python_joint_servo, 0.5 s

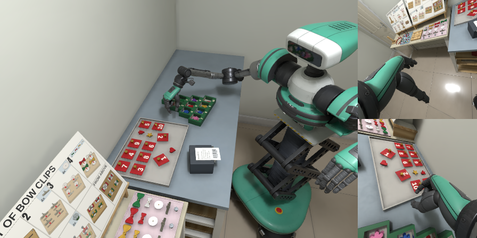R joints 32 52 -2 94 62 -76 3, 566 -389 102, -3 18 -98, 100 10 -2, 12, tips 15 27 125, 16 66 125, 6 44 74, -10 40 66, -21 39 60. L joints 77 119 -37 131 107 -71 21, 364 379 319, -1 0 -100, -100 1 1, 96, tips 15 12 123, 21 -106 124, 4 -106 125, -13 -107 122, -28 -104 102. Torso joints 190. Base. Camera 982 585 928, -32 -69 -64, -91 42 0
right.servo_j([0.567, 0.905, -0.036, 1.642, 1.089, -1.326, 0.060])
right.gripper.move(0.012)
right.move_thumb(0.015, 0.027, 0.125)
right.move_index(0.016, 0.066, 0.125)
right.move_middle(0.006, 0.044, 0.074)
right.move_ring(-0.010, 0.040, 0.066)
right.move_little(-0.021, 0.039, 0.060)
left.servo_j([1.335, 2.072, -0.640, 2.279, 1.870, -1.238, 0.374])
left.gripper.move(0.096)
left.move_thumb(0.015, 0.012, 0.123)
left.move_index(0.021, -0.106, 0.124)
left.move_middle(0.004, -0.106, 0.125)
left.move_ring(-0.013, -0.107, 0.122)
left.move_little(-0.028, -0.104, 0.102)
torso.move(0.190)
base.move(0.000, 0.000, 0.000)

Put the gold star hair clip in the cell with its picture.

right.servo_j([0.997, 0.624, -0.391, 1.268, 0.586, -1.278, 0.361])
right.move_index(0.015, 0.066, 0.125)
right.move_ring(-0.010, 0.041, 0.066)
right.move_little(-0.022, 0.039, 0.059)
left.servo_j([1.335, 2.072, -0.641, 2.279, 1.871, -1.238, 0.374])
